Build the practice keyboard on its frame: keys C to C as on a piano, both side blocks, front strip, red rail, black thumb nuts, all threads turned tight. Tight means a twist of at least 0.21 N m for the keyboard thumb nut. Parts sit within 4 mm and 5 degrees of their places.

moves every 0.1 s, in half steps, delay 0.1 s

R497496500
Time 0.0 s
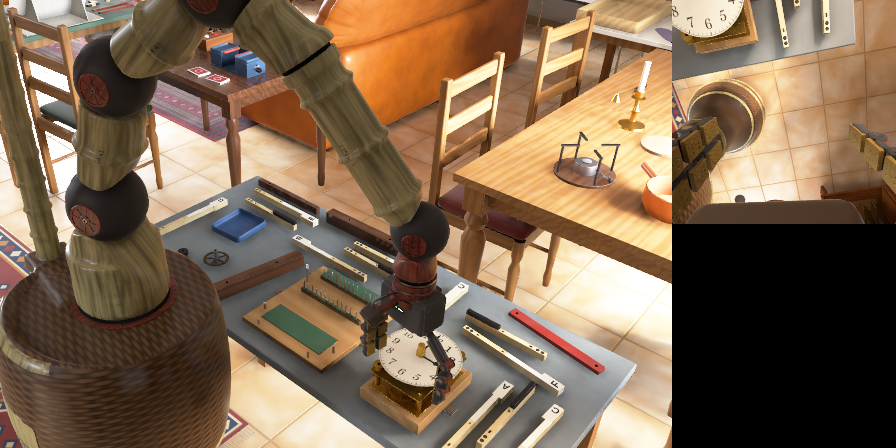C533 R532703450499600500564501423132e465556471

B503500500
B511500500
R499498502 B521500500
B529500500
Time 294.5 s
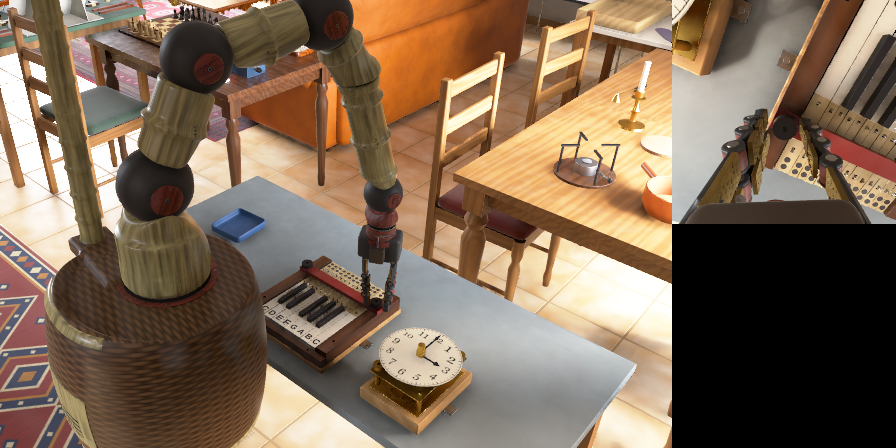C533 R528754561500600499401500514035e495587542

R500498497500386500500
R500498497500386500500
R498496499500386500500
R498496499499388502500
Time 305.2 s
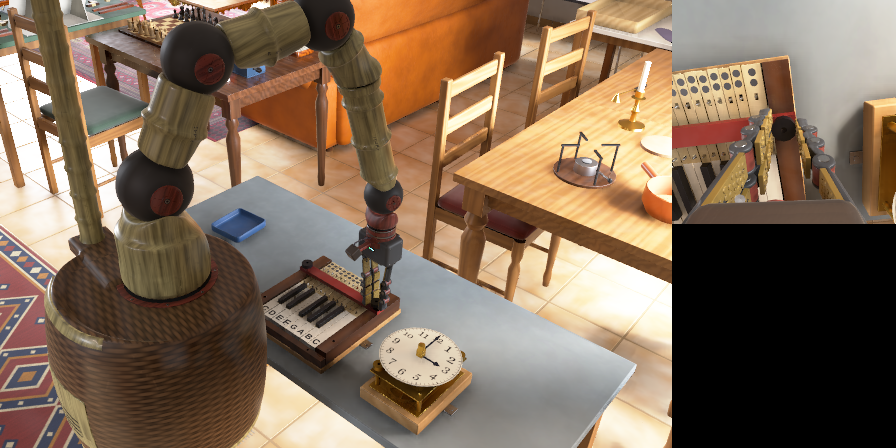C533 R528754561500600500560500420025e495587541

R498498499500612500500
R498498499500612500500
R498498499500614500500
R498498499500614500500
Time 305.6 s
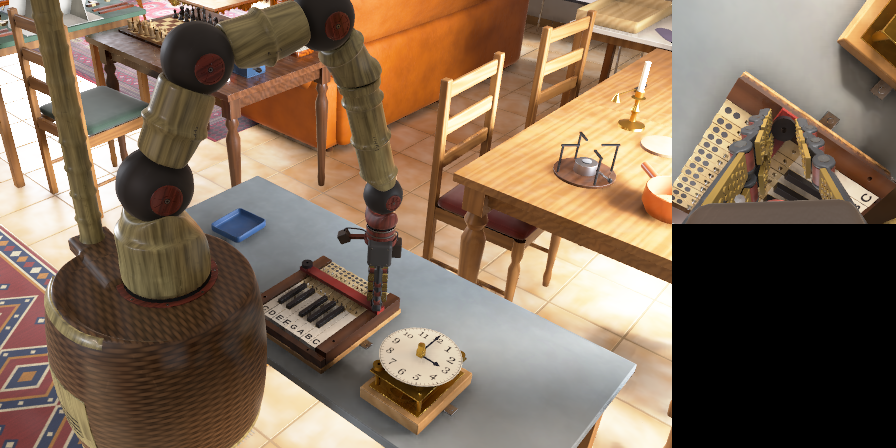C533 R528754561500600500482500402025e495587541

R498498499500614500500
R498498499500614500500
R498498499500612500500
R498498499500612500500
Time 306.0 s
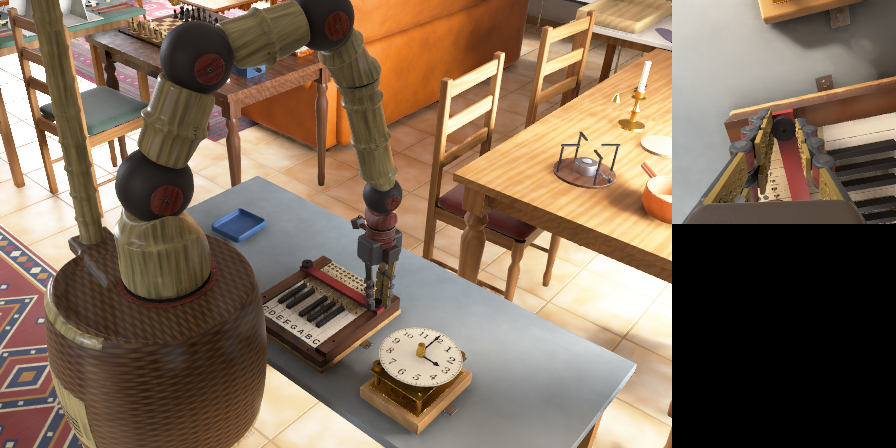C533 R528754561500600500415500447025e495587542

R498498499500614500500
R498498499500614500510
R500498497500614500500
R500498497500606500500
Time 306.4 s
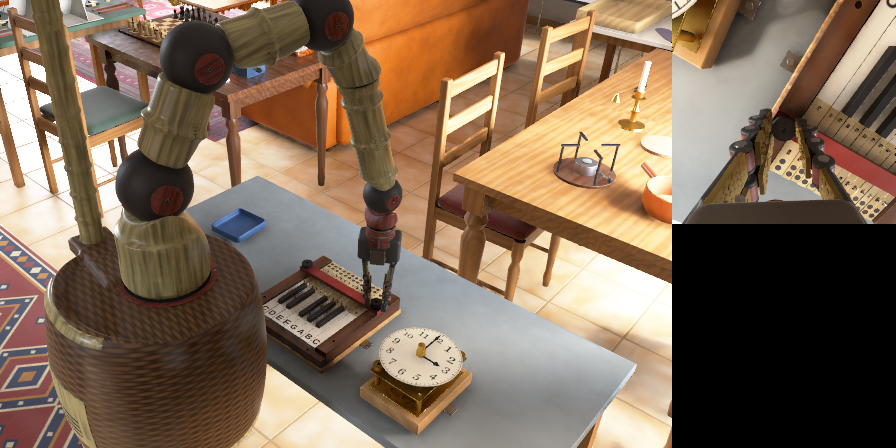C533 R528754561500600499403500525025e495587542

R500498500500568500500
hold
hold
hold
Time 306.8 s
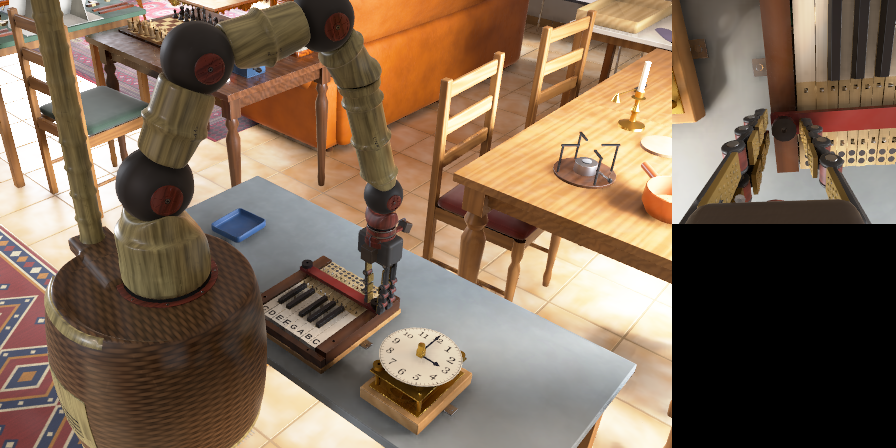C533 R528754561499600499428500569035e495588542

R500496497
hold
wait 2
R498498499500454500500
R498498499500410500500
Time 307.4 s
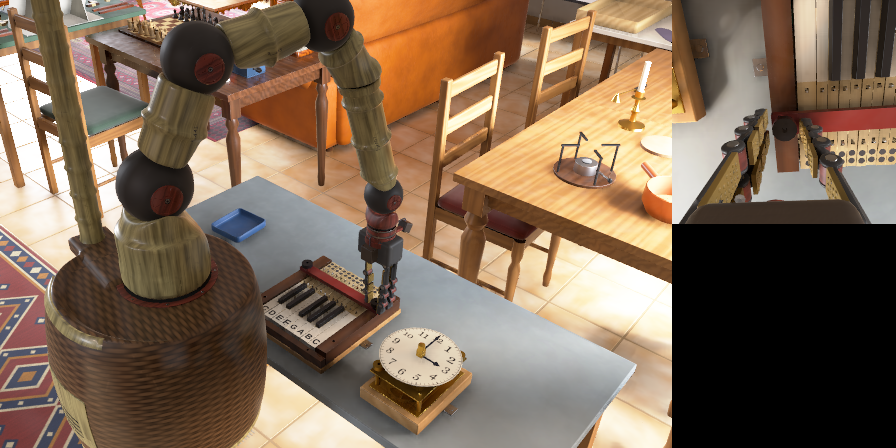C533 R528754561499600499426500567035e495588542

R498496499500388500500
R498496499500388500500
R498496499500388500500
R498498499500386500500
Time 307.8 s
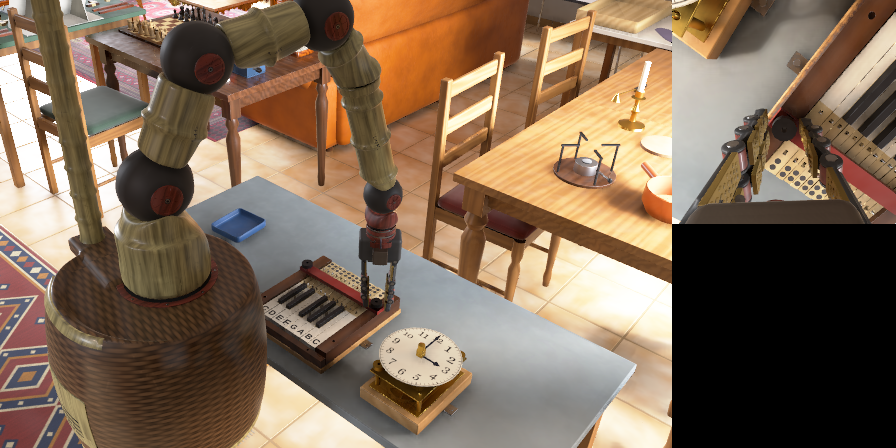C533 R528754561500600499400500494035e495587542

R500498497500386500500
R500498497500388500500
R498496499500388500500
R498496499500388500500
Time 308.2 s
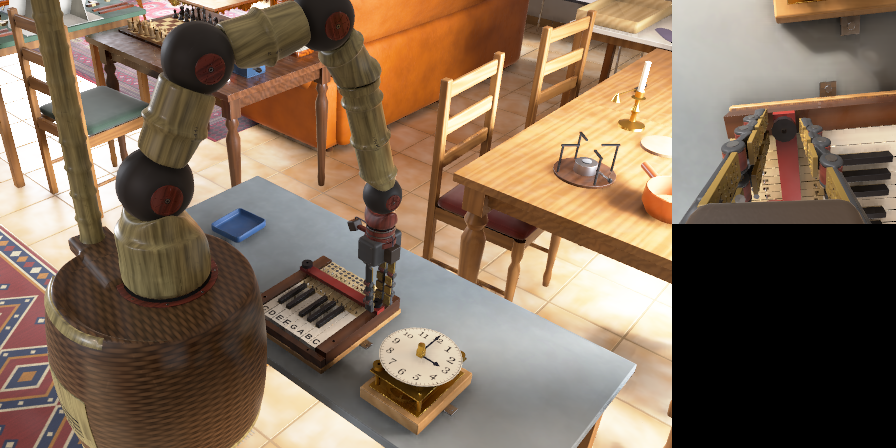C533 R528754561500600499437500423035e495587542

R498496499500386500500
R500498497499386502500
R500498497499388502500
R498498499500388500500
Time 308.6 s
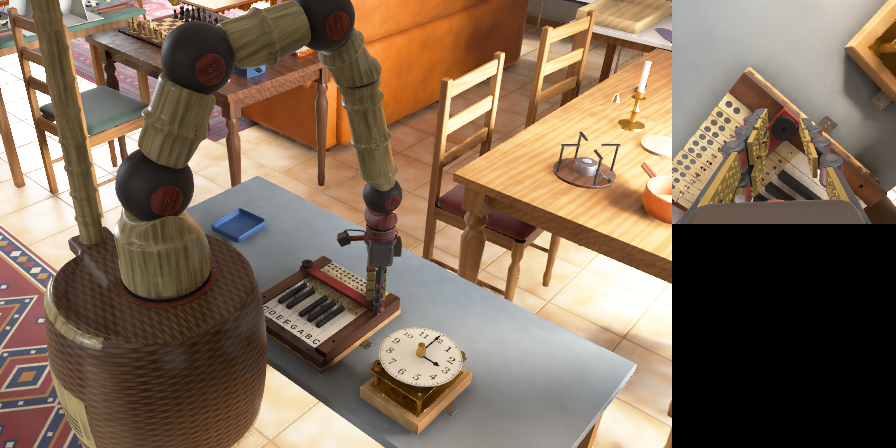C533 R528754561500600499514499401035e495587542

R498496499500386500500
R498496499500386500500
R500496500500388500500
R498498499500388500500
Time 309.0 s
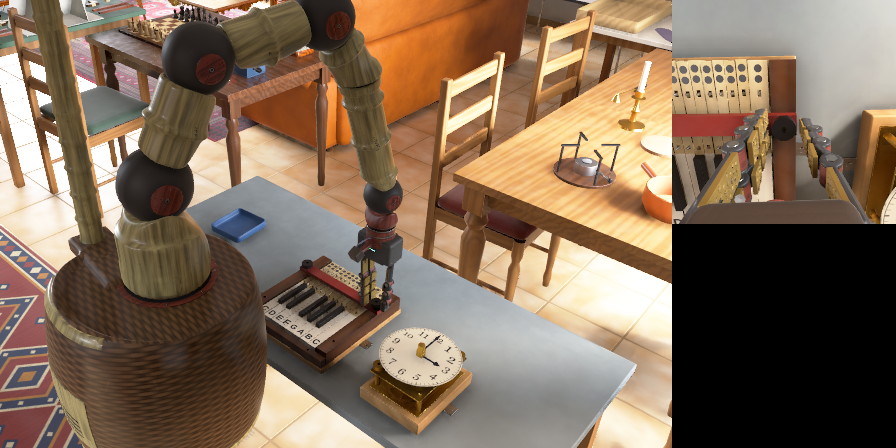C533 R528754561500600500582500443035e496587542

R498498499500388500500
R500498497500386500500
R500496497500386500500
R498496499500388500500
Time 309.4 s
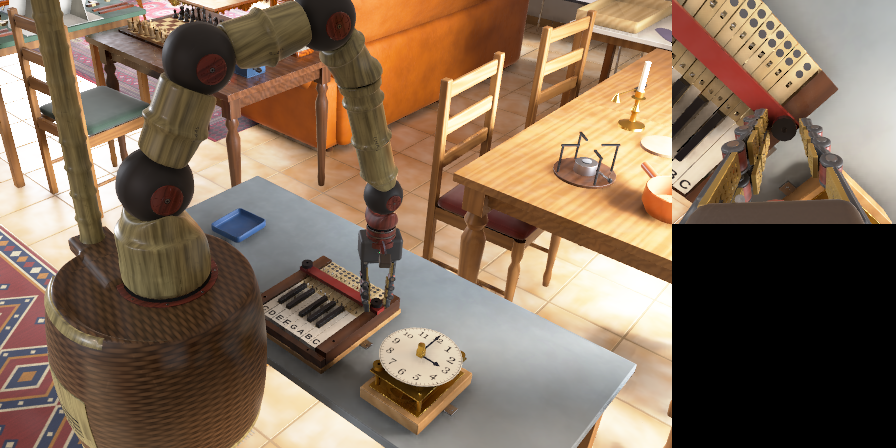C533 R528755561499600500598501521035e496587542

R498496499500388500500
R500496500500388500500
R500498500500386500500
R498498499500386500465
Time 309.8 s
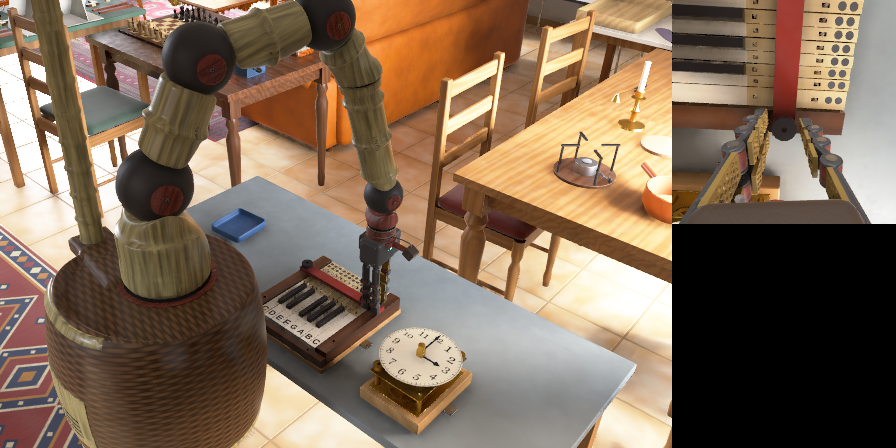C533 R528754561499600499551501586035e496587542

R498498499500388500500
R500496497500396500500
R500496497500432500500
hold
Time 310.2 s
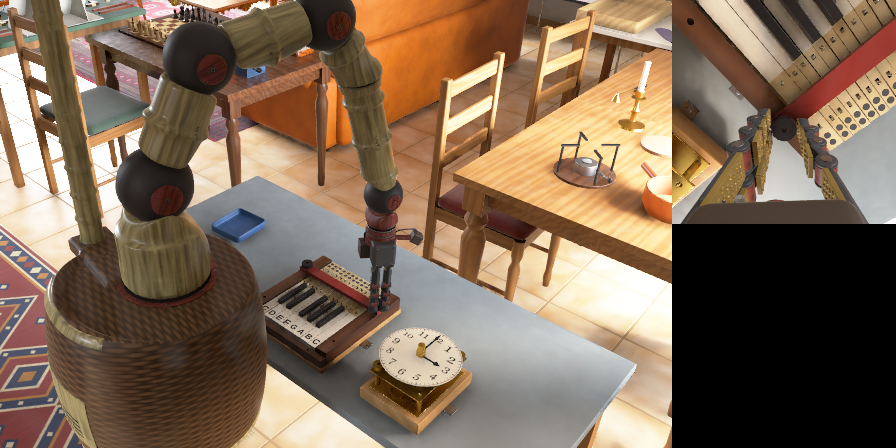C533 R528754561500600499477501597027e496587542

hold
hold
hold
hold
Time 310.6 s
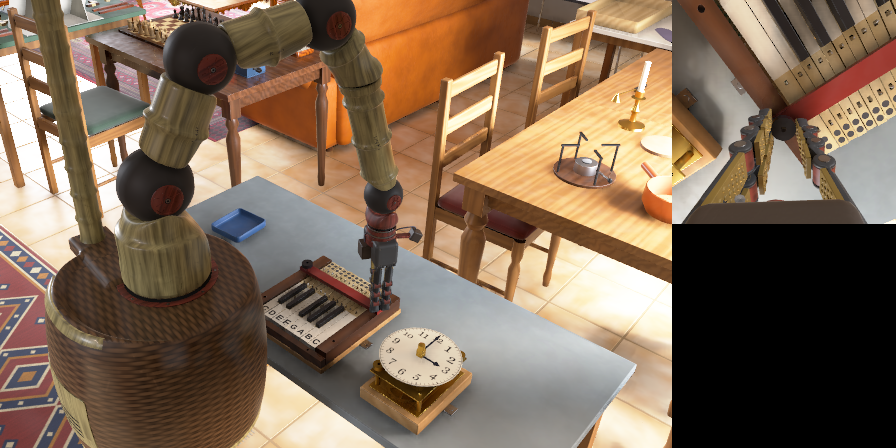C533 R528755561500600499472501596025e496587542

R498496496500544500500
R498496496500588500500
R498496496500610500500
R497496498500612500500
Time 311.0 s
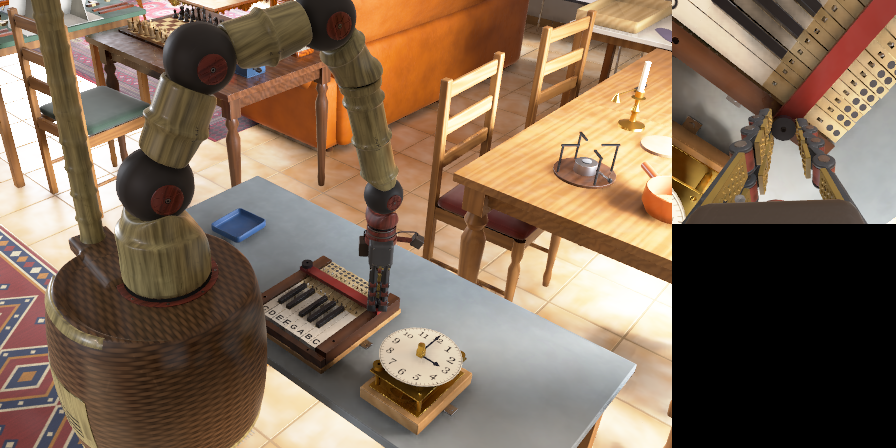C533 R528755561500600499511501599025e496587542

R497496498500612500500
R497496498500612500500
R497496498500612500500
R497496498500612500500
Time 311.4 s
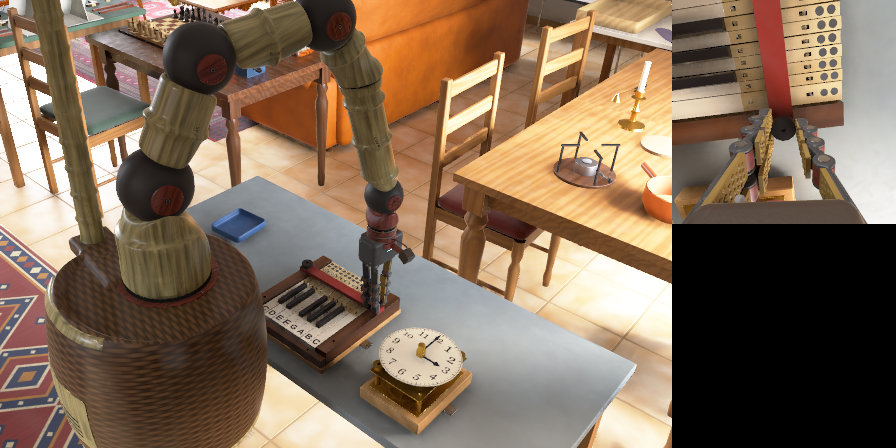C533 R528755561499600499580501560025e496587542

R498496499500610500500
R498496499500610500500
R498496499501610498500
R498496499501610498500
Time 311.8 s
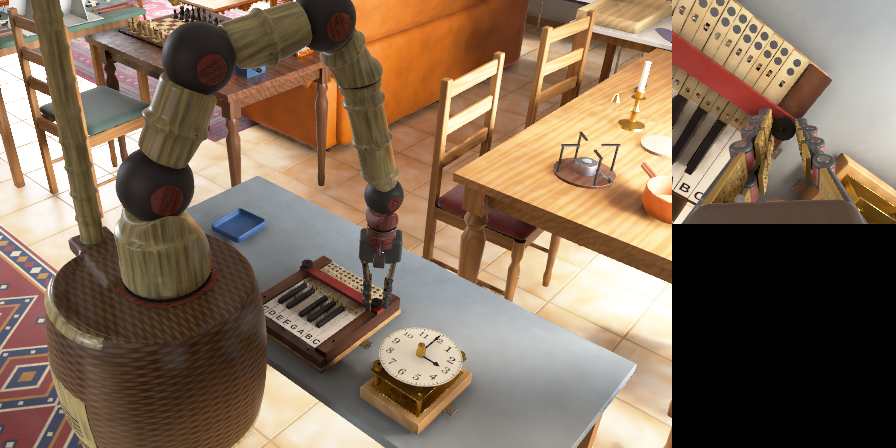C533 R528755561499600500599501485025e496588542

R500496500501610498500
R500496500500610500500
R500496500500610500500
R500496500501610498500
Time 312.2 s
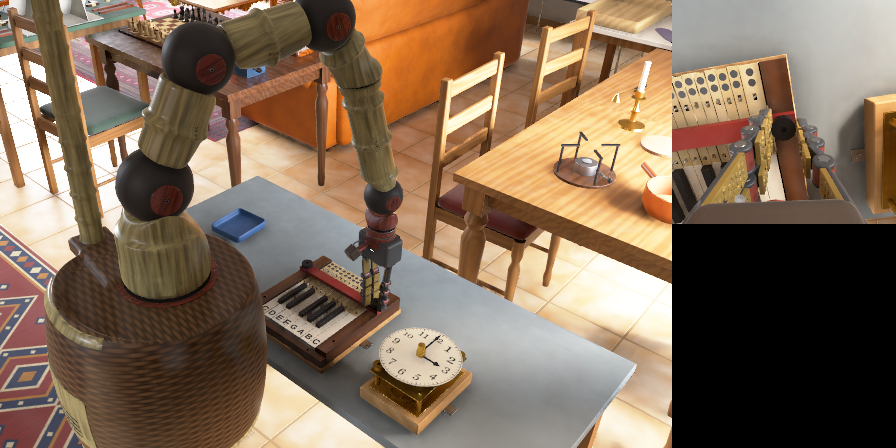C533 R528755561499600500558500418025e496588542

R500496500501610498500
R500496500500608497500
R501496498500608500500
R501496498500610500500
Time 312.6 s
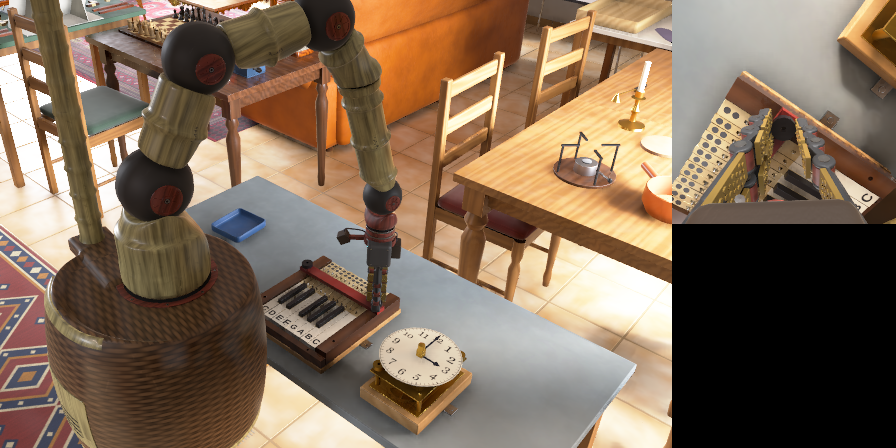C533 R528755561500600500483500402025e496588542

R501496498500610500500
R501496498500610497500
R501496498498610499500
R501496498498606499500
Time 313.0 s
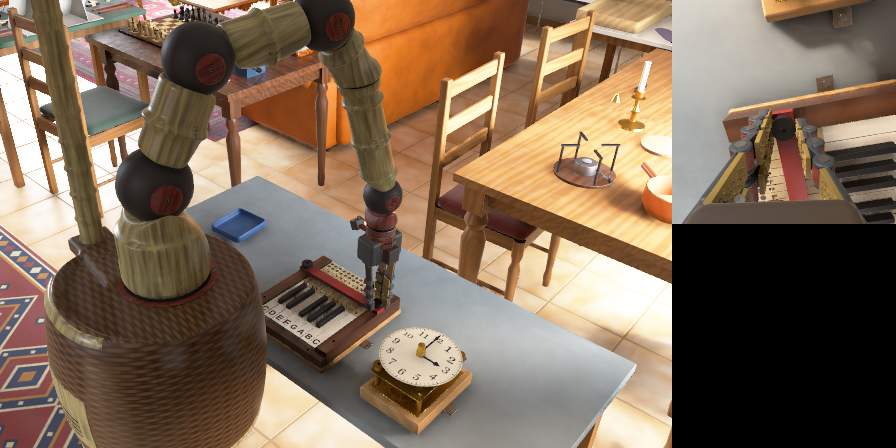C533 R528755561500600499417499444025e496588542

R501496498500584500500
R500496497501560498500
R501496496501546498500
R501496496498544499500
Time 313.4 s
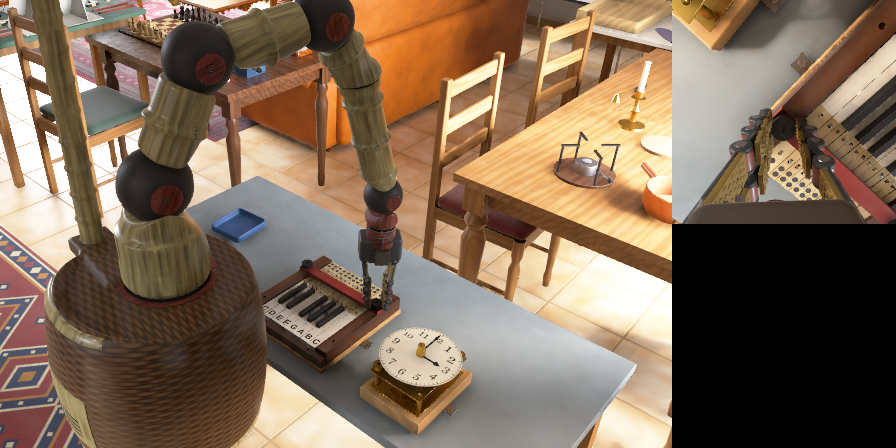C533 R528755561499600499400499497025e495588542

R500496497498544499500
R500496497498544499500
R501496496500544500500
R501496496501544498500
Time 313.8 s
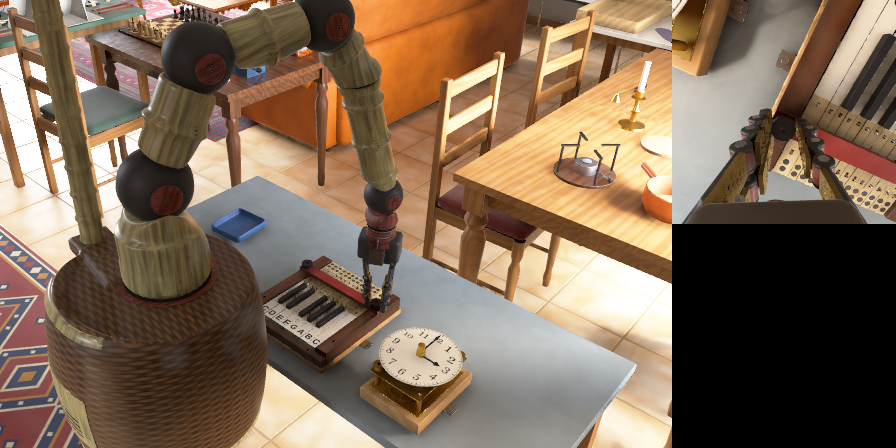C533 R528755562499600499404499529025e495588542

R500496497498544499500
R500496497498544499500
R500496497498544499500
R500496497500540500500
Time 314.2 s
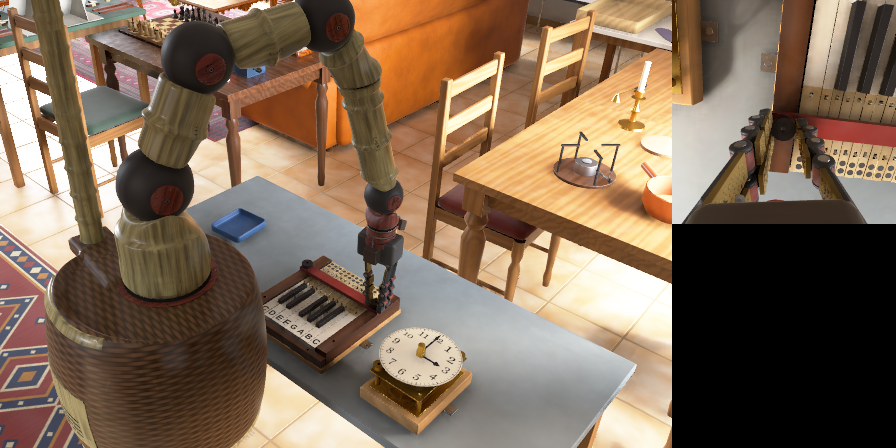C533 R528755562499600499418500558025e495588542

R500496497500526500500
hold
hold
R498496496498500499510
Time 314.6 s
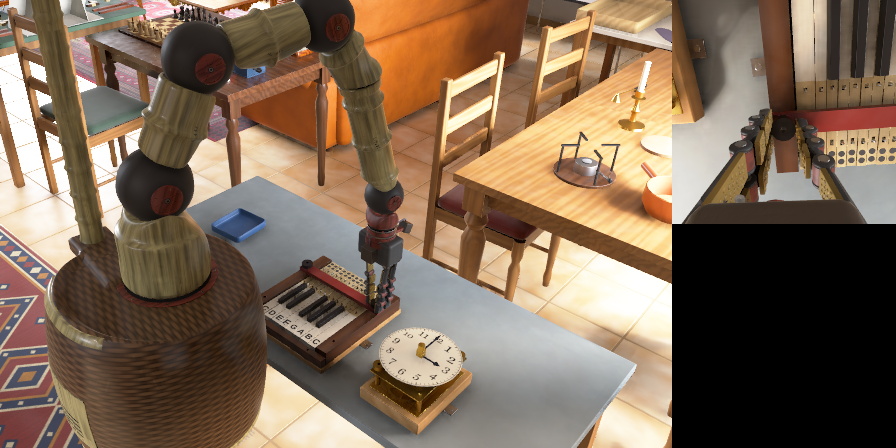C533 R528755562499600499428500570025e495588542

hold
hold
hold
hold
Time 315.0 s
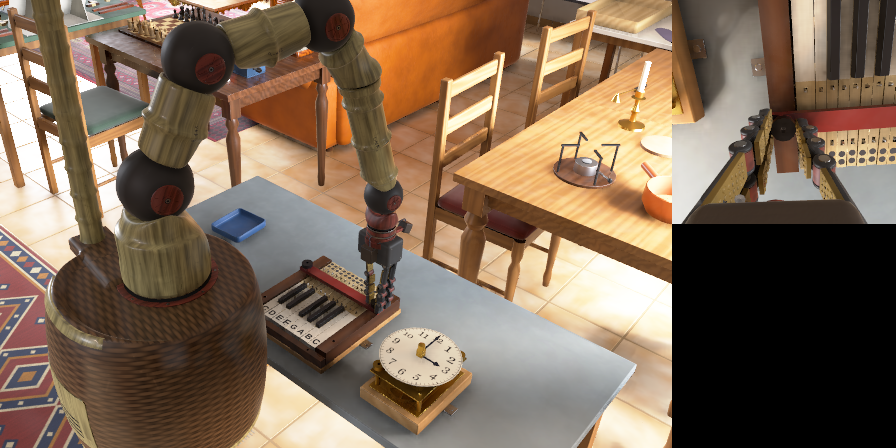C533 R528755561499600499428500570027e495588542

hold
R498498499500492500500
R500498500500458500500
R500498500500422500500
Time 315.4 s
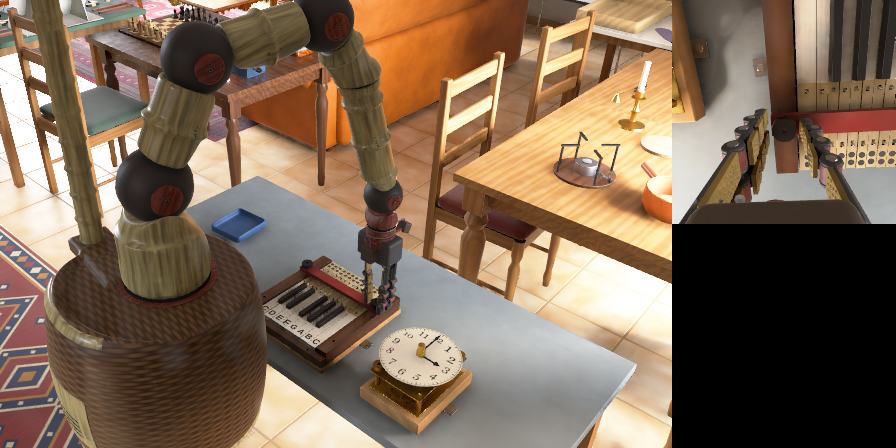C533 R528755561499600499425500566035e495588542

R498496499500402500500
R498496496500398500500
R500496497502398501500
R500498497502398501500
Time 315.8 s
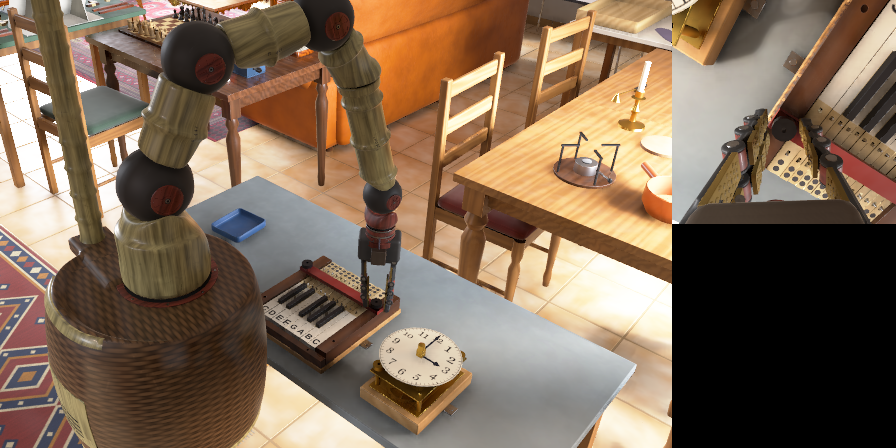C533 R528755561500600499400500502035e495588542

R498498499500398500500
R498498499500398500500
R498496499500398500500
R498496499500398500500
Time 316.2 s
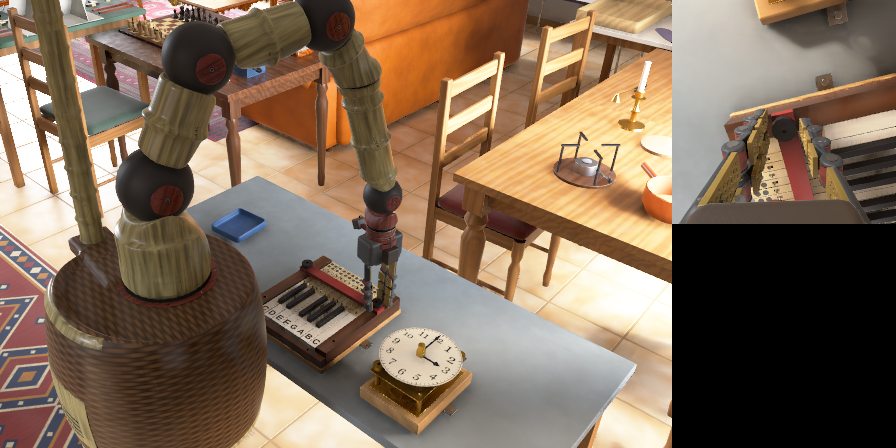C533 R528755561500600499425500434035e495588542

R498496499500398500500
R498498499500398500465
R500498497500398500500
R500498497500404500500
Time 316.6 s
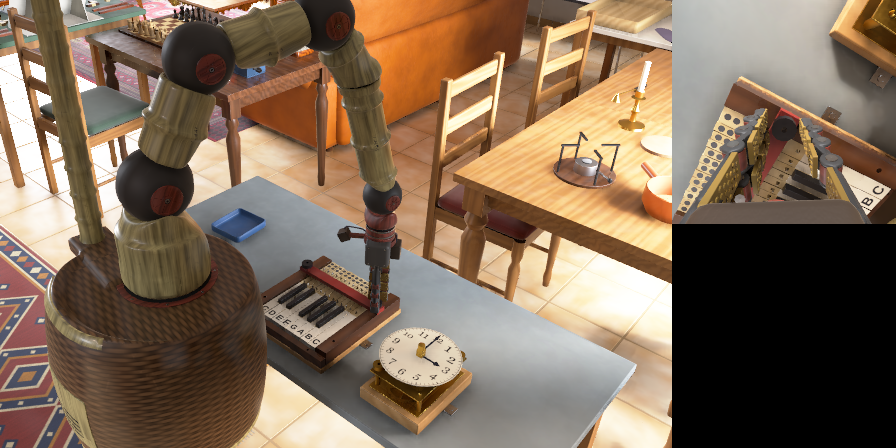C533 R528755561500600500490500401035e495587542

R500496497500438500500
R498496499
hold
hold
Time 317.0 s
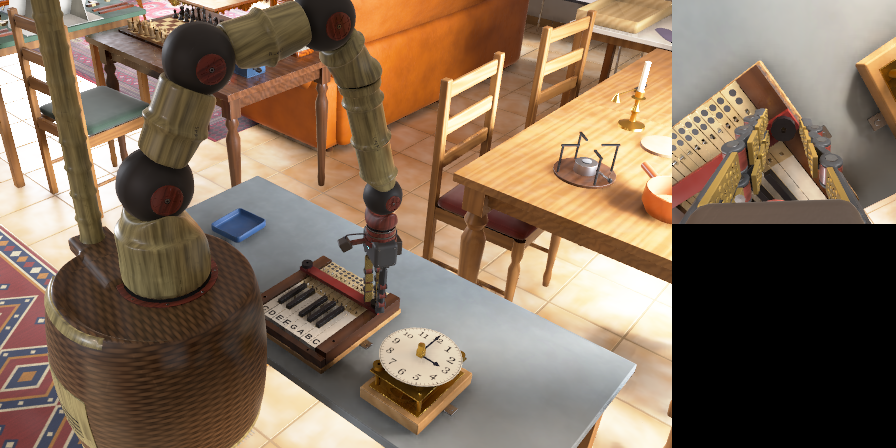C533 R528755561500600500526500404034e496587542

hold
hold
R500498497500520500500
R500498497500538500500
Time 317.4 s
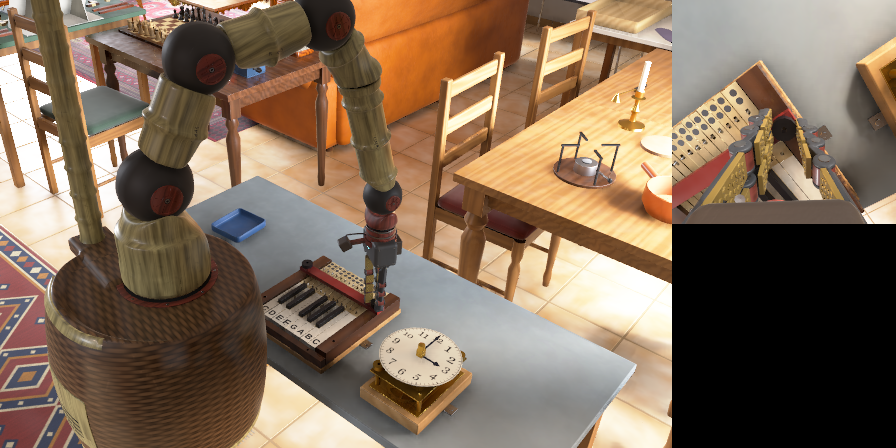C533 R528755561500600500525500403025e496587542

R500498497500548500500
R500498497500548500500
R500498497500548500500
R500498497500546500500
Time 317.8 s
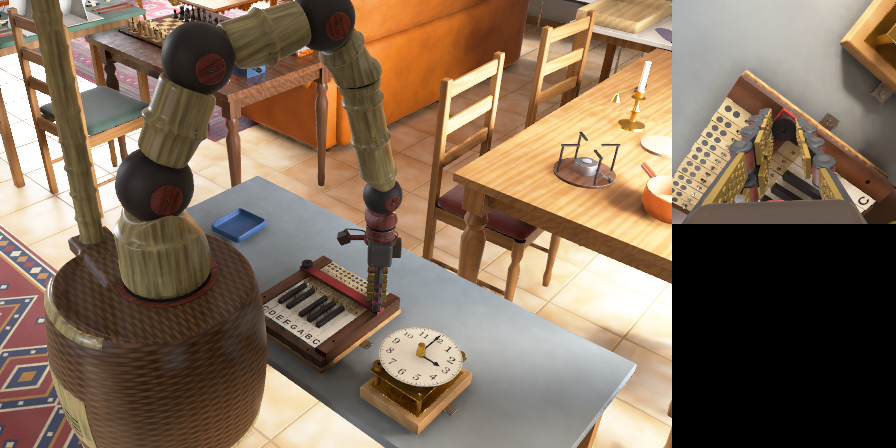C533 R528755561500600500492500400025e496587542

R500498497500536500500
R500498497500526500500
R500498497500520500500
R500498497500518500500
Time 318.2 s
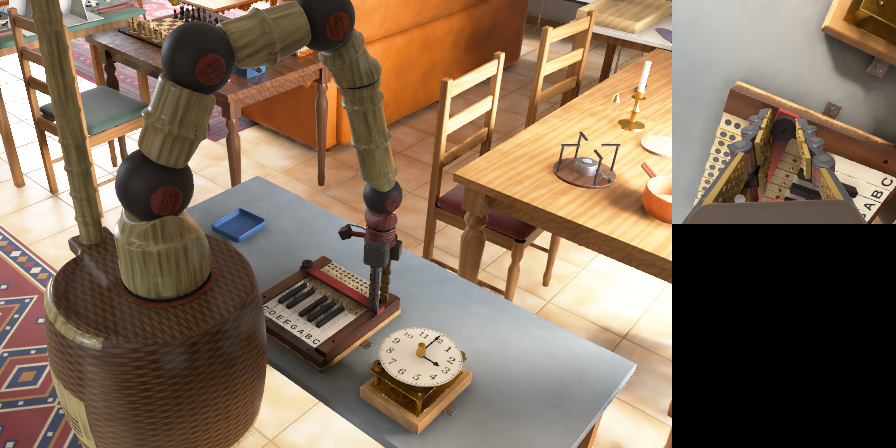C533 R528755561500600500469500405025e496588542

R500498497500498500500
hold
hold
hold
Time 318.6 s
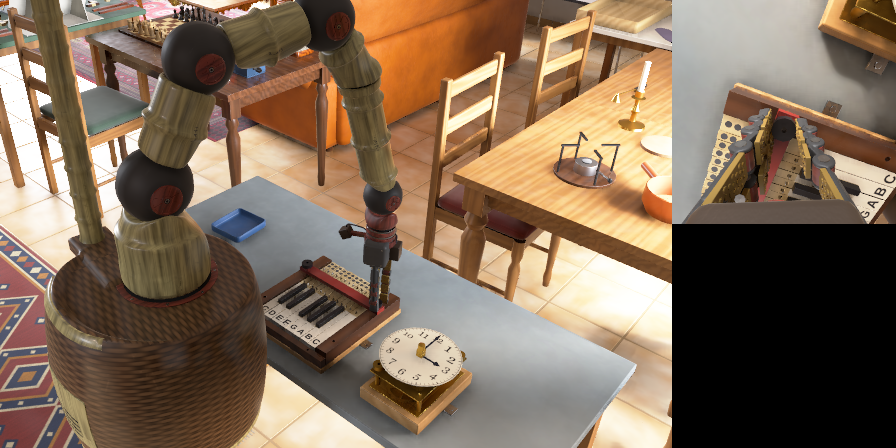C533 R528755561500600500468500405025e496588542

hold
R500498497500512500500
R500498497500526500500
R500498497500536500500
R500498497500536500500
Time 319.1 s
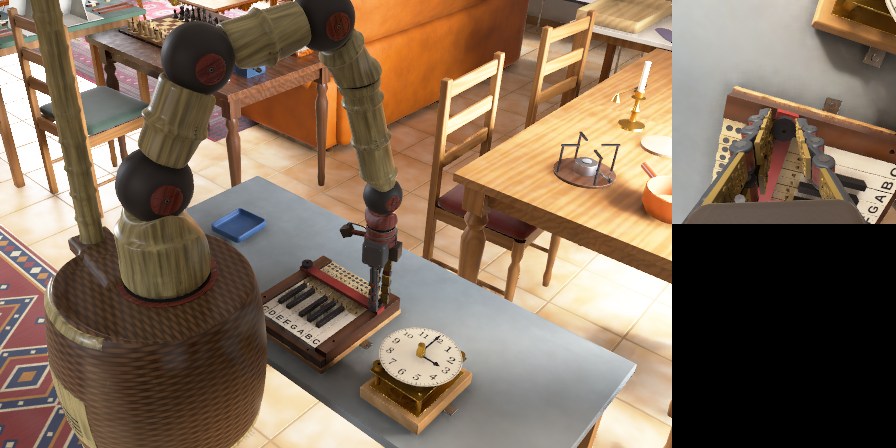C533 R528755561500600500458500409025e496588542

R498498499500524500500
R498498499500512500510
hold
hold
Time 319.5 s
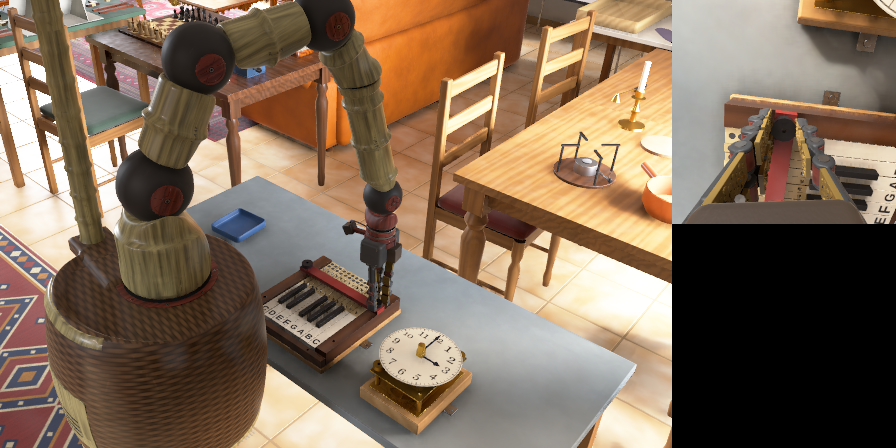C533 R528755561500600500446500416025e496588542

hold
hold
R500496497
hold
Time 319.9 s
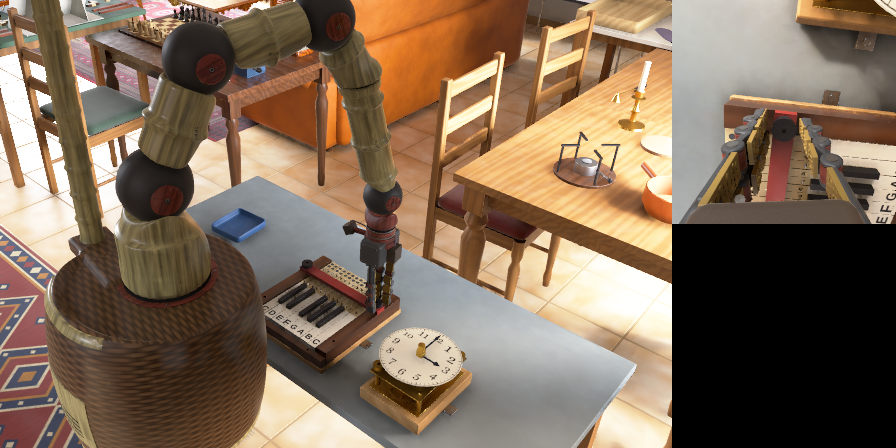C533 R528755561500600500445500416035e496588542

hold
hold
R498476499
R498450499
R497424498
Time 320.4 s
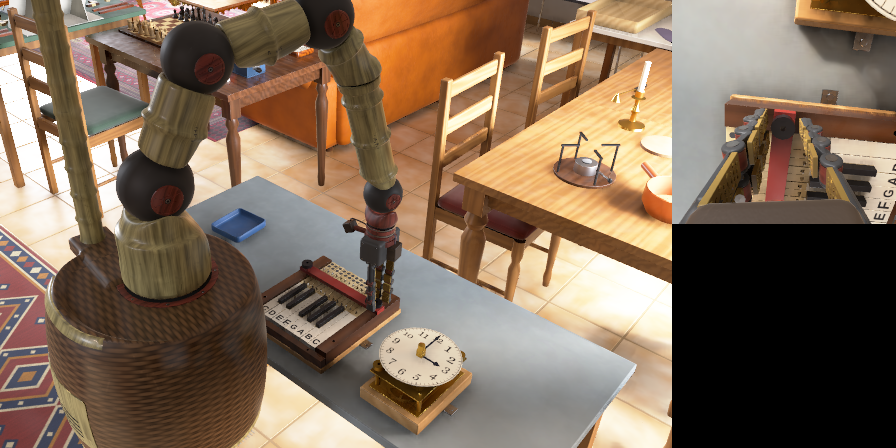C533 R528752561500600500445500416035e495586541

R490410493500500500540
R485404486500500500540
R474406478499500502540
R467412471499500502540
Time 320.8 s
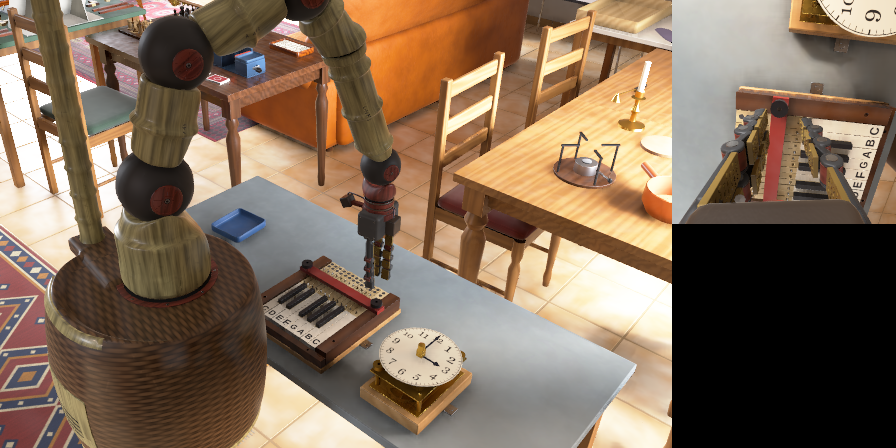C533 R526734559501600500445501416038e485573536

R465420469499500502538
R470436473
R477454481
R490476490
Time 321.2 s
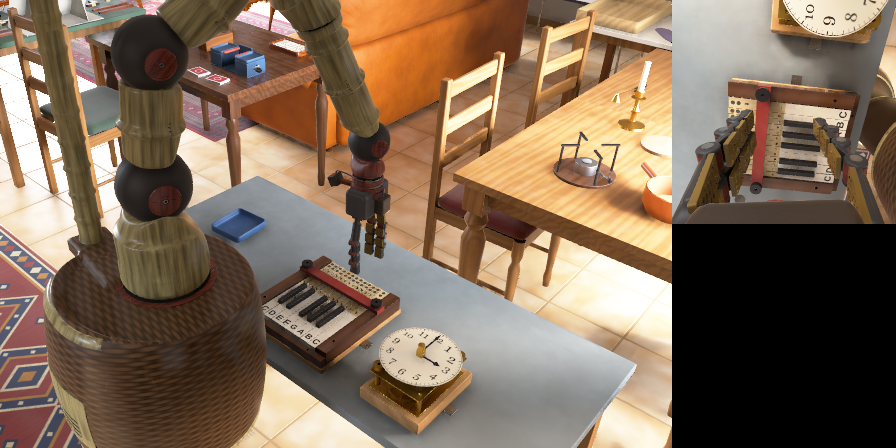C533 R519719554501600500445500416070e473561528

hold
R500498497
hold
hold
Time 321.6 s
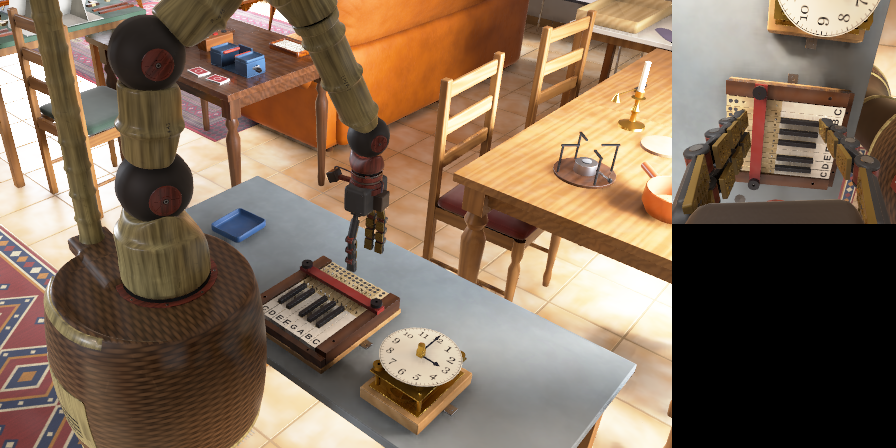C533 R519717553500600500445500416079e471559526

hold
hold
hold
hold
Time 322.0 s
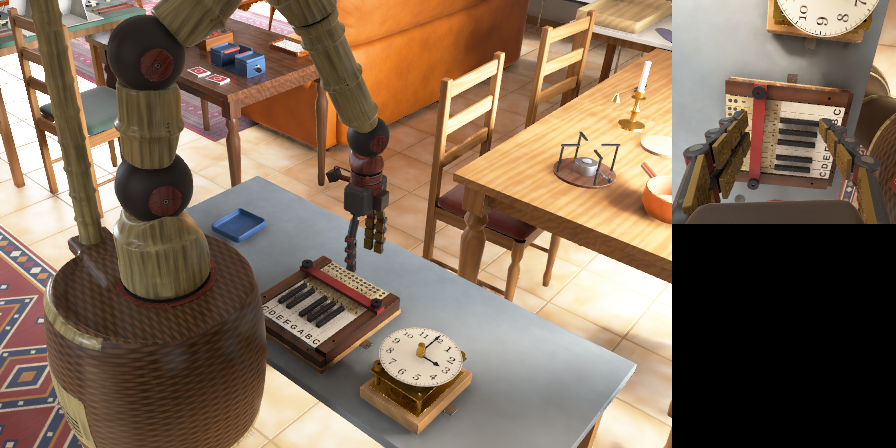C533 R519717553500600500445500416079e471559526

hold
hold
hold
hold
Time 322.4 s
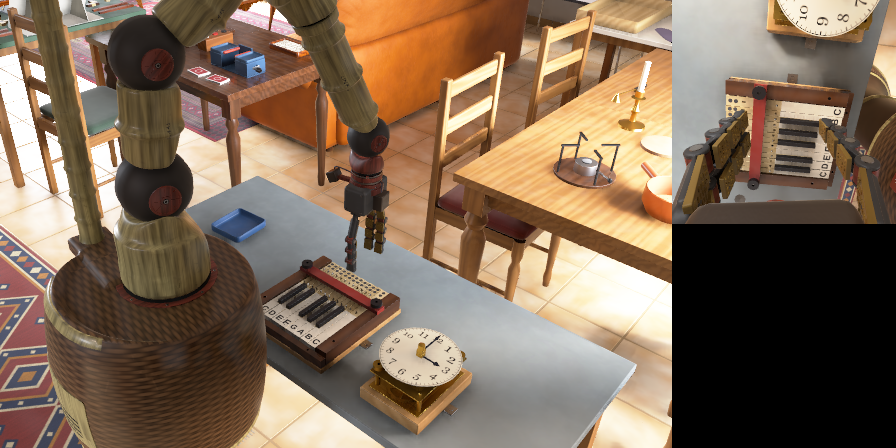C533 R519717553500600500445499416079e471559526

hold
hold
hold
hold
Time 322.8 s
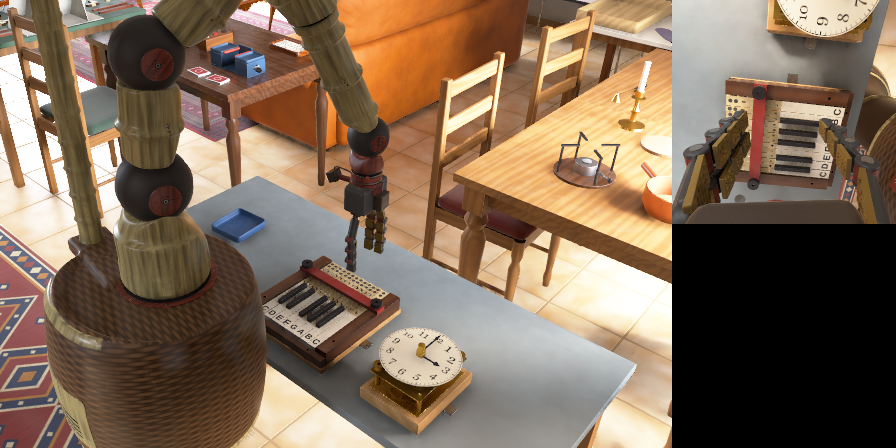C533 R519717553500600500445499416079e471559526

done
